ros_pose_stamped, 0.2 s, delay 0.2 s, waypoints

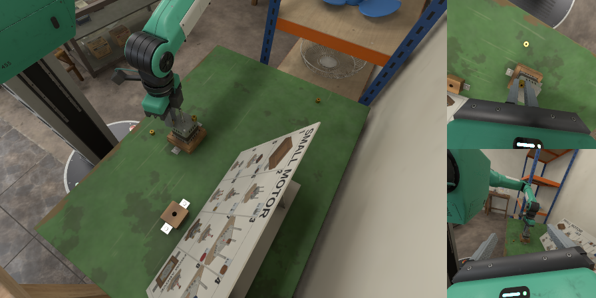R 323 -309 329, 14 99 -7, 90 -10 42, 110. L 464 72 102, -1 -1 -100, -27 96 0, 13. Base. Camera 795 -177 617, -27 42 -87, 84 54 0
right_pose: {position: {x: 0.3231, y: -0.3093, z: 0.3291}, orientation: {x: -0.437, y: -0.586, z: -0.600, w: 0.325}}
right_gripper: {position: 0.1100}
left_pose: {position: {x: 0.4636, y: 0.0723, z: 0.1024}, orientation: {x: 0.138, y: -0.990, z: 0.002, w: 0.003}}
left_gripper: {position: 0.0127}
base: {forward: 0.0000, left: 0.0000, turn_left: 0.000}

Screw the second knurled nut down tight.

right_pose: {position: {x: 0.3232, y: -0.3100, z: 0.3290}, orientation: {x: -0.437, y: -0.586, z: -0.600, w: 0.324}}
left_pose: {position: {x: 0.4635, y: 0.0725, z: 0.1022}, orientation: {x: -0.351, y: -0.936, z: 0.004, w: 0.004}}
left_gripper: {position: 0.0001}
base: {forward: 0.0003, left: 0.0001, turn_left: 0.000}
